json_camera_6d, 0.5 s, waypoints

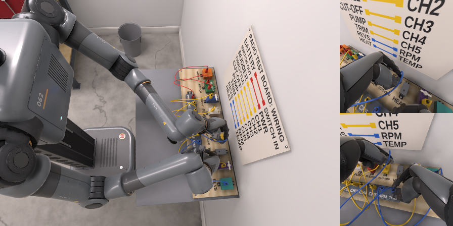R 134 163 791, -29 -23 93, 92 18 34, 0, tips 13 36 123, 24 56 125, 6 45 63, -14 43 56. L 217 107 780, 38 74 56, -61 66 -45, 0, tips 18 -37 124, 25 -59 125, 6 -45 63, -14 -43 56. Base. Camera 850, 5 -38 -92
{"right": {"position": [0.134, 0.163, 0.791], "rotation": [0.249, -0.955, -0.159, 0.923, 0.184, 0.337], "gripper": 0.000, "thumb": [0.013, 0.036, 0.123], "index": [0.024, 0.056, 0.125], "middle": [0.006, 0.045, 0.063], "ring": [-0.014, 0.043, 0.056]}, "left": {"position": [0.217, 0.107, 0.780], "rotation": [0.695, 0.167, -0.699, -0.607, 0.657, -0.447], "gripper": 0.000, "thumb": [0.018, -0.037, 0.124], "index": [0.025, -0.059, 0.125], "middle": [0.006, -0.045, 0.063], "ring": [-0.014, -0.043, 0.056]}, "base": [0.000, 0.000, 0.000]}

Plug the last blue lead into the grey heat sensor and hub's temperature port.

{"right": {"position": [0.137, 0.163, 0.791], "rotation": [0.239, -0.957, -0.165, 0.930, 0.177, 0.321], "gripper": 0.000, "thumb": [0.018, 0.048, 0.119], "index": [0.023, 0.044, 0.120], "middle": [0.006, 0.045, 0.064], "ring": [-0.013, 0.042, 0.056]}, "left": {"position": [0.217, 0.107, 0.780], "rotation": [0.695, 0.167, -0.699, -0.607, 0.657, -0.447], "gripper": 0.000, "thumb": [0.020, -0.049, 0.120], "index": [0.023, -0.046, 0.121], "middle": [0.006, -0.045, 0.064], "ring": [-0.013, -0.042, 0.056]}, "base": [0.000, 0.000, 0.000]}
